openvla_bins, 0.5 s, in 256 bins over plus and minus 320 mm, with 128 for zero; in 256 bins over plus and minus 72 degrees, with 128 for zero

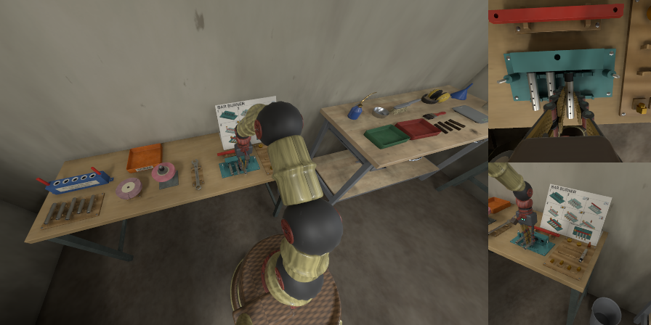R -3 19 1003, 0 63 78, 96 -22 18, 18. Camera 841, 0 -62 -78

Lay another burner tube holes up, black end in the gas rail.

129 128 129 128 128 128 23
